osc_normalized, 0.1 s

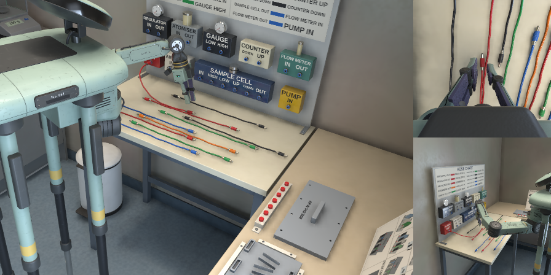R 723 98 72, 11 -27 -96, -92 -38 0, 20. Base. Camera -470 -1130 984, 62 57 -54, 71 -70 8

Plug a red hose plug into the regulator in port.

[0.002, -0.004, -0.019, 0.000, 0.000, -0.007, 0.67, 0.000, 0.000, 0.000]
